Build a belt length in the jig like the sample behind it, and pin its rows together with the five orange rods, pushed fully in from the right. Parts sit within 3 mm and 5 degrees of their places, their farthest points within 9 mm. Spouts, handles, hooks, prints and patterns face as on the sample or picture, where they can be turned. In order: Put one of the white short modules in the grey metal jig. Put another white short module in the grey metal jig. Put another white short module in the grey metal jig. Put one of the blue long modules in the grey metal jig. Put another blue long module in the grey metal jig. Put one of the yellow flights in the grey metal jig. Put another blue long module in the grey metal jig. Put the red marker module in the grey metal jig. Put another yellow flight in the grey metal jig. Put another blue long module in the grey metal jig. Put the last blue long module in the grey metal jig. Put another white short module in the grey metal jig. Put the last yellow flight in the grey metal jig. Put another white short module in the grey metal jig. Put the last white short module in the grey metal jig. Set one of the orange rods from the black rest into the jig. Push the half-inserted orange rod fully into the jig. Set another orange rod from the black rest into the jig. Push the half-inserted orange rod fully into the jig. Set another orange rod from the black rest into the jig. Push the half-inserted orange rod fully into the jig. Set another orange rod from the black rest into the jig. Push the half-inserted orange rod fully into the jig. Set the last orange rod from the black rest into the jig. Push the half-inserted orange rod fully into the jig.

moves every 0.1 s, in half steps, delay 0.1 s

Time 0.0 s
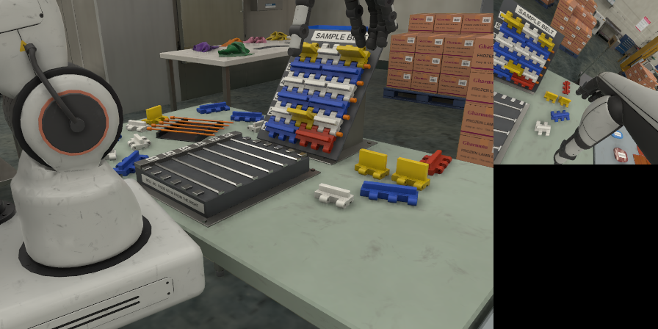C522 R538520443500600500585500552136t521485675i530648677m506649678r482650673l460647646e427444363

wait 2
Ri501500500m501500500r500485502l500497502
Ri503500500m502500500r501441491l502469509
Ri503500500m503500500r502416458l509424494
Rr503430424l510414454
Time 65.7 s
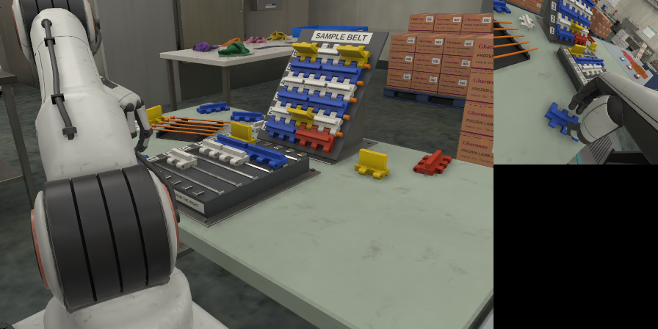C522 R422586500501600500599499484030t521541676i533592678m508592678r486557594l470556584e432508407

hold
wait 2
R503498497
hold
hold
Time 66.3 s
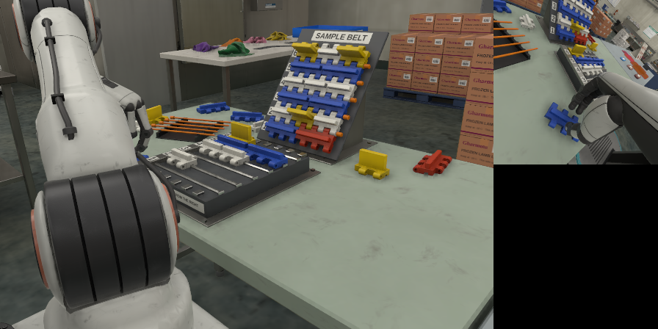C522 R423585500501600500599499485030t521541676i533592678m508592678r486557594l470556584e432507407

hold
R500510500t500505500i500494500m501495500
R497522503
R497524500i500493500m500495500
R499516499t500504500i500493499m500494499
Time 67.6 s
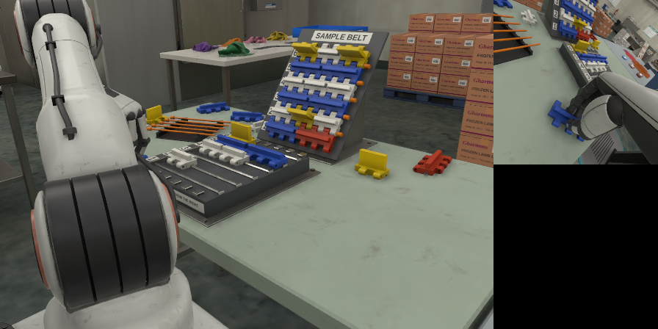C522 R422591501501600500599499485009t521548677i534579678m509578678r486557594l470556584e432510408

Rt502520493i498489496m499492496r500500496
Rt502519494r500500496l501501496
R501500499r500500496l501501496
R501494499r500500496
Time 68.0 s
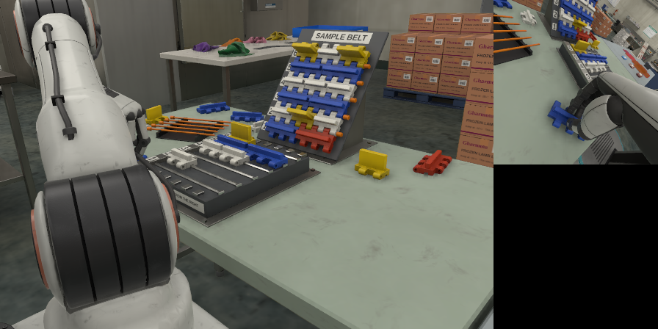C522 R422591501501600500599499484007t521551676i534578678m509579677r486557589l470556580e432510408

R501482496r500501496l500501497
R503458494r500501496l500501497
R508438491500496500500
R518434484500484500500r499501497l500501497
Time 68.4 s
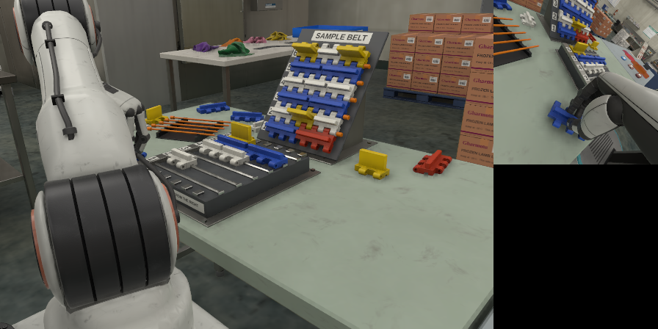C522 R422585500501600500599499485006t521551676i534577678m509579677r486558583l470558575e433506406

R526440472499472499500
R532450465500466497500r499502498l500501498
R535460462501466499500
R538470459501466499500
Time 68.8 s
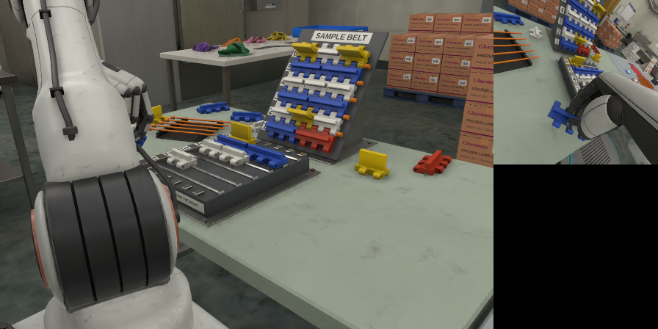C522 R427575496501600500600499503006t521551676i534577678m509579677r486559581l469559573e437492397

R541476456500466497500r500502498
R542484454499466499500
R542488454500466500500
R543492453501466499500
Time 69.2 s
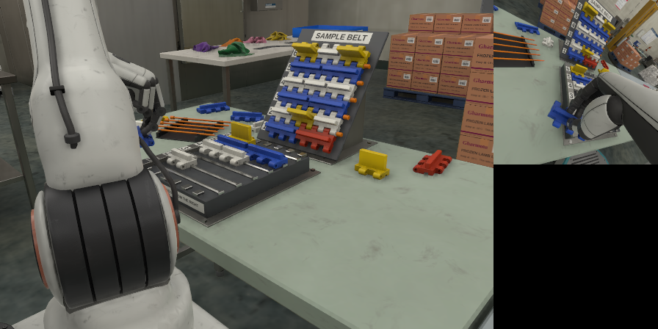C522 R436570487502600501596498529006t521551676i534577678m509579677r486561579l469559572e445477381

R543492453501466499500
R542496454500466497500
R543500456500468497500
R545510454500470500500
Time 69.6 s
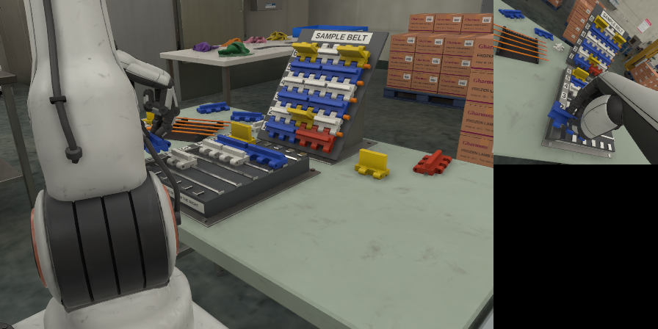C522 R445569477502600502584497554006t521551676i534577678m509579677r486561579l469559572e455468364

R543516456500474500500
R532524465501484499500
R519526479501494499500
R508516491
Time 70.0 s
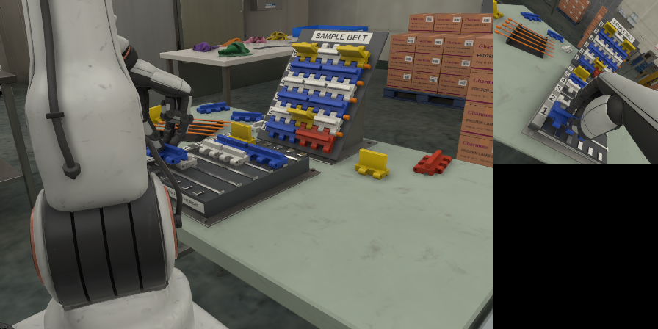C522 R454574468503600503572496569006t521551676i534577678m509579677r486561579l469559572e461464351

hold
hold
hold
R501500499500502500500
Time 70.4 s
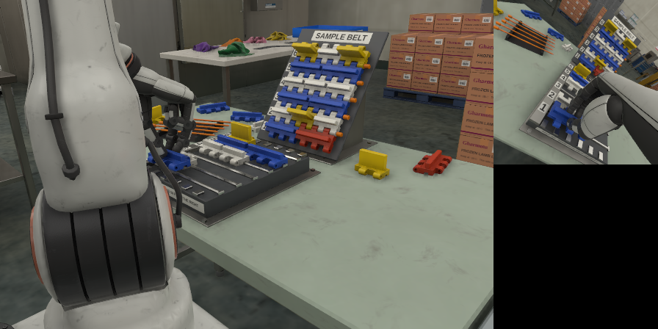C522 R455575467503600503572496570006t521551676i534577678m509579677r486561579l469559572e461464351

R500502500500508500500
R499504501501512501500
R499506501
R501508499
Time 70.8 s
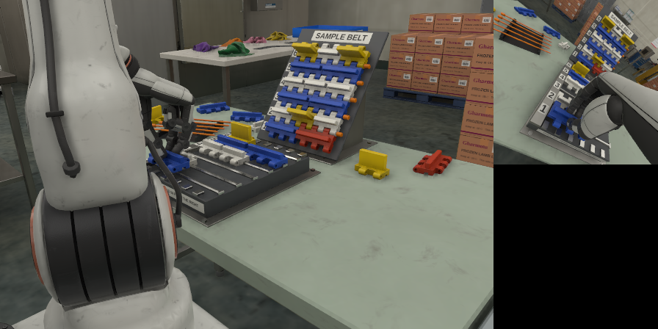C522 R455576468503600503576496565006t521551676i534577678m509579677r486561579l469559572e460465353

R501510499t503517495i497489496m500492497
R501508499
R501508499
R501508499
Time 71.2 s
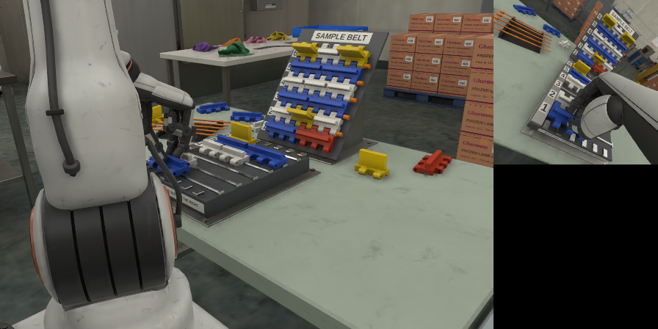C522 R455579468503600503576496565006t521550676i533577678m509579677r486561579l469559572e460465354

R501508499
R501506499
R501504499
hold
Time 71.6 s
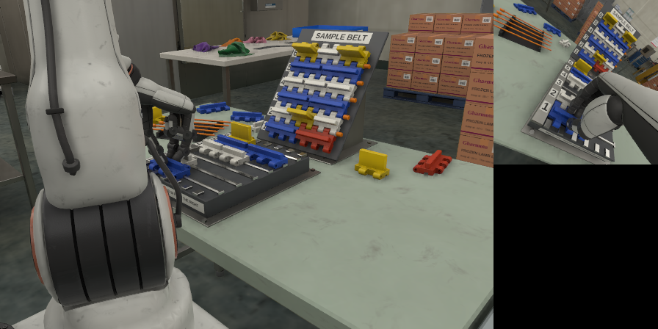C522 R455580468503600503576496565006t521550676i533577678m509579677r486561579l469559572e459465355

hold
R500498497t502514496i498492497m499495497
R500496497t501505499i500497499m500498499
R501494499t500499500i500501500m500501500
R501492499t500499500i500501500
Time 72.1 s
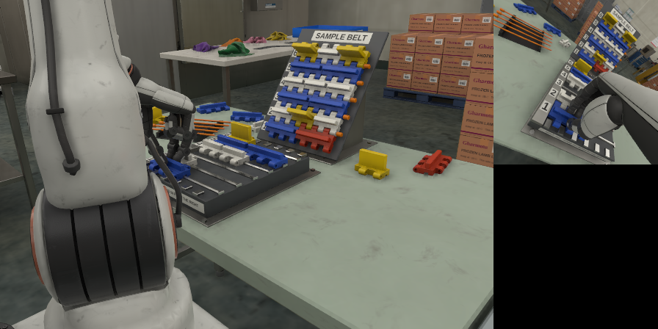C522 R455580468503600503576496565008t521549677i534578678m509579678r486561579l469559572e459465355

R501486499t500498500i500502500m500502500
R504476498t500498500i500502500m500502500
R518462501t500495500i500507500m500507500r500499502l500499502
R538454500500502500500t500490500i500513500m500512500
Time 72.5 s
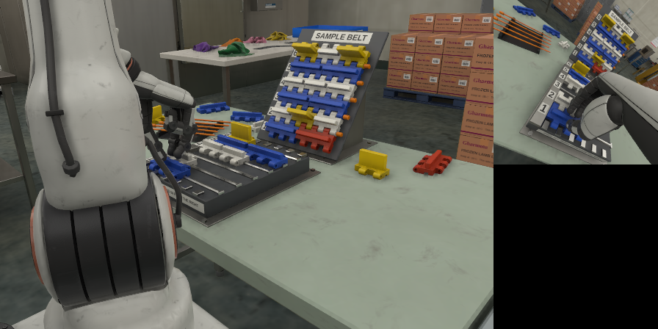C522 R456575468503600503576496565015t521546677i533581678m509583678r486561580l469559572e461465352

R568462497500506500500t501487500i500516500m500515500r500497508l500499506
R593474499500510500500t501492500i500512500r500498506l502496506
R603488500500516500500r500496506l501498508
R605496498500522500500r500498505l501499506
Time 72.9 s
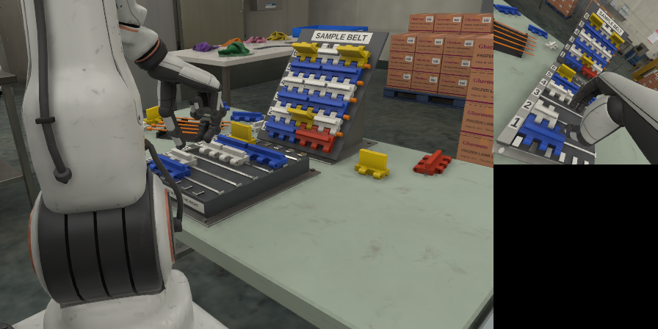C522 R472569468502600503579496561041t521535677i533597678m509597678r486558587l470556579e463464348

R606502497500524500500
R605504498499524499500r500500503l501500503
R606504500500524497500r500501502
R605504498500524497500r500501502l500500501
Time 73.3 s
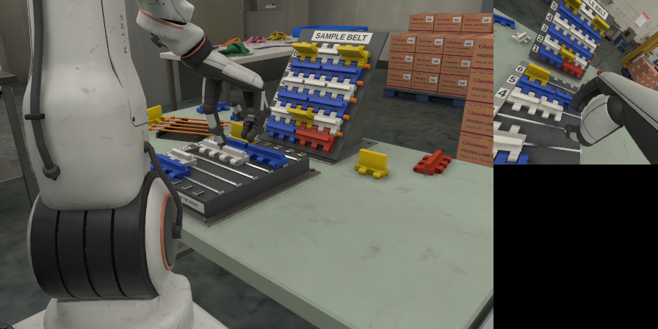C522 R495569468501600502589498546042t522535677i533598678m509598678r486556592l470555584e465464351

R608504498500524497500r500501502
R606504500501524499500
R606504500501524499500
R605504498500524497500
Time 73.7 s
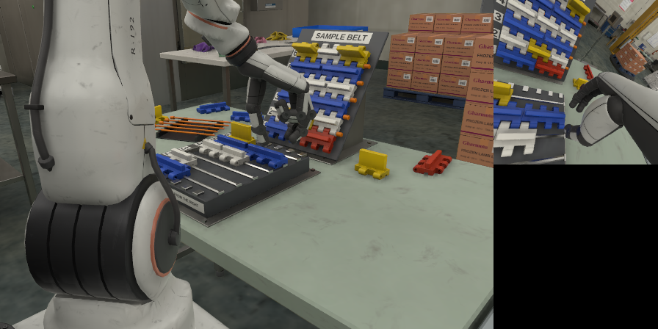C522 R521571468501600501596499527042t522535677i533598678m509598678r486557594l470555585e470466360

R606504500500524497500
R609504500500524497500
R608504501500524497500
R605506504500524497500
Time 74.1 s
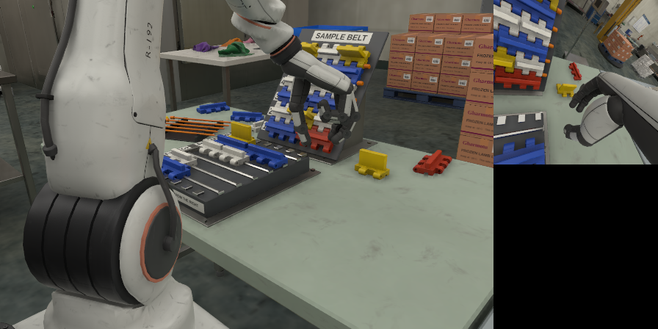C522 R545572468501600500600499510042t522535677i533598678m509598678r486557594l470555585e477470369

R604506508500524497500
R604504511500524497500
R604504514501524499500
R604504520501524499500
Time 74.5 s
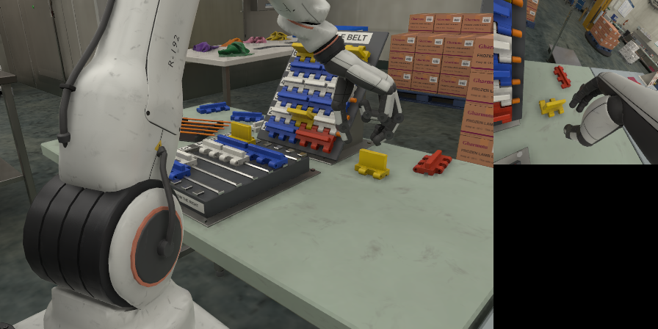C522 R567573471500600500600500492042t522535677i533598678m509598678r486557594l470555585e488478381

R603504524500524497500
R600506527500524497500
R592508527500520497500
R585510526501518499500
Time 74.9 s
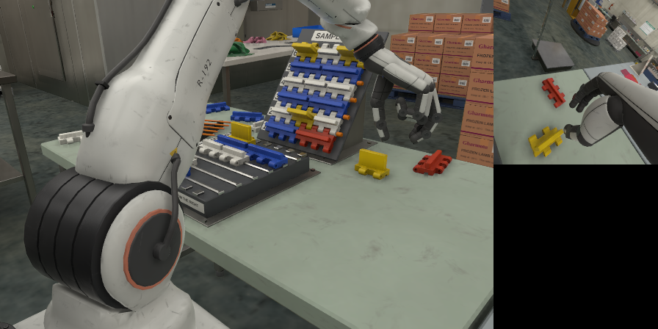C522 R587574475500600499597500476042t522535677i533598678m509598678r486557594l470555585e497488391

R576518524501516499500
R569530520501510499500
R557538517501506499500
R542542511
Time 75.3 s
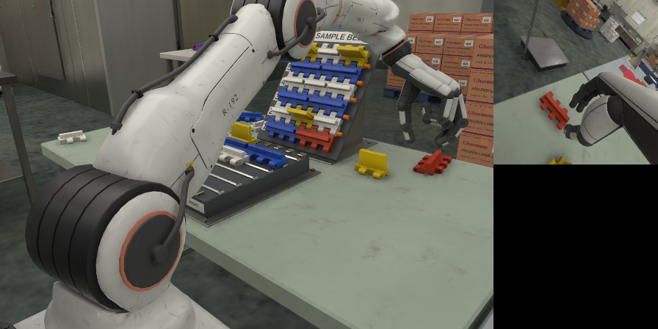C522 R603579481499600499594500467042t522535677i533598678m509598678r486557594l470555585e509509402

R520540505
R506520503
hold
hold
